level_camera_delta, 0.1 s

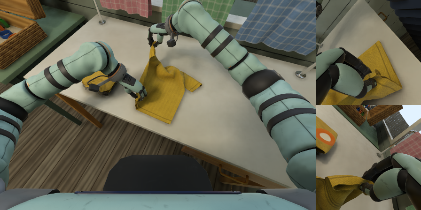R -15 365 484, -17 98 13, -78 -21 59, 0, tips 13 39 102, 19 49 105, 4 47 104. L -81 436 265, 0 100 0, -98 0 21, 0, tips 12 -38 101, 15 -50 105, 3 -47 104. Base. Head 0 54. Camera 1349, 0 88 47, 100 0 0

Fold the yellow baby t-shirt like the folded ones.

R509500496500500500501t504523487i497479490m500491495 L509500496500500500500t504478487i502520491m501507496 B503507501 E500499
